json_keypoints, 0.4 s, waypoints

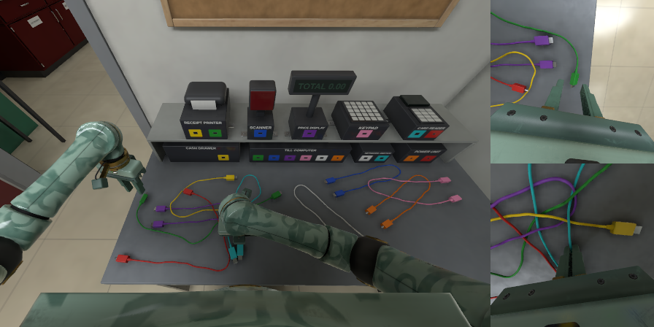R 303 16 13, 9 0 -100, 0 -100 0, 3. L 420 357 91, -13 2 -99, 21 98 0, 33. Base. Head 0 53. Camera 120 0 627, 60 0 -80, 0 -100 0
{"right": {"points": [291.7, 16.1, 132.4, 302.8, 27.4, 12.9, 302.8, 4.4, 12.9]}, "left": {"points": [435.4, 354.0, 210.3, 425.9, 382.7, 91.2, 414.7, 330.7, 91.4]}, "base": [0.0, 0.0, 0.000], "head": [0.001, 0.926]}

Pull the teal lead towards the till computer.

{"right": {"points": [295.4, 7.5, 160.9, 304.7, 21.8, 41.4, 308.2, -4.0, 41.4]}, "left": {"points": [435.5, 353.9, 210.3, 425.9, 382.6, 91.2, 414.7, 330.6, 91.4]}, "base": [0.0, -0.2, 0.000]}
